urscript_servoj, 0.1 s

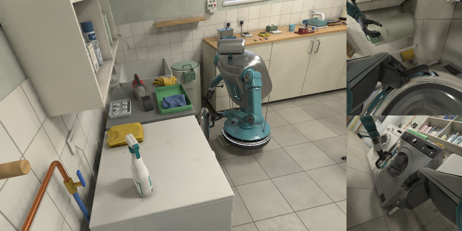R joints -45 16 30 114 128 -52 -118, 242 -323 491, 38 28 -88, 72 51 47, 40, tips 15 20 125, 21 74 126, 4 74 125. L joints 42 36 -93 113 -53 -37 8, 388 -1 447, 83 -16 -53, 19 98 1, 0, tips 15 -42 122, 22 -52 125, 5 -47 122. Torso joints 15. Base. Camera 1150 1435 1555, -23 -81 -53, -94 33 -10
servoj([-0.7847, 0.2745, 0.5316, 1.9866, 2.2358, -0.9136, -2.0528]) # right
rq_move(150) # right
set_thumb([0.015, 0.020, 0.125]) # right
set_index([0.021, 0.074, 0.126]) # right
set_middle([0.004, 0.074, 0.125]) # right
servoj([0.7268, 0.6312, -1.6263, 1.9746, -0.9230, -0.6420, 0.1470]) # left
rq_move(255) # left
set_thumb([0.015, -0.042, 0.122]) # left
set_index([0.022, -0.052, 0.125]) # left
set_middle([0.005, -0.047, 0.122]) # left
set_torso([0.015])
set_base([0.000, 0.000, 0.0000])

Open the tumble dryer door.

rq_move(149) # right
set_thumb([0.015, 0.019, 0.125]) # right
servoj([0.6827, 0.7287, -1.6353, 2.0243, -1.0288, -0.5751, 0.1963]) # left
set_thumb([0.019, -0.067, 0.110]) # left
set_index([0.019, -0.034, 0.116]) # left
set_middle([0.005, -0.045, 0.120]) # left
set_base([0.000, 0.000, 0.0001])
